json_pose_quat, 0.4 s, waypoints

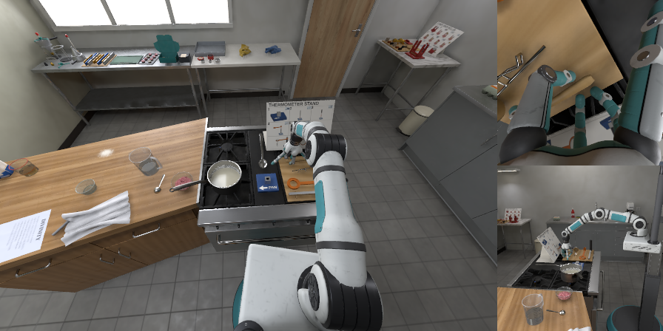R 757 41 53, 0 0 -100, 98 18 0, 35, tips 0 -25 146, 113 -37 129, 15 22 146, -15 20 146, -113 -37 129. Base. Head 8 52. Camera 18 198 908, 61 8 -79, 14 -99 0
{"arm": {"position": [0.757, 0.041, 0.053], "rotation": [0.000, 0.640, 0.769, 0.000], "gripper": 0.035, "thumb": [0.000, -0.025, 0.146], "index": [0.113, -0.037, 0.129], "middle": [0.015, 0.022, 0.146], "ring": [-0.015, 0.020, 0.146], "little": [-0.113, -0.037, 0.129]}, "base": [0.000, 0.000, 0.000], "head": [0.139, 0.909]}

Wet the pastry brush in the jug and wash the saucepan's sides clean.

{"arm": {"position": [0.757, 0.041, 0.052], "gripper": 0.023, "thumb": [0.000, -0.018, 0.147], "middle": [0.012, 0.016, 0.146], "ring": [-0.010, 0.015, 0.147]}, "base": [0.000, 0.000, -0.001], "head": [0.136, 0.909]}
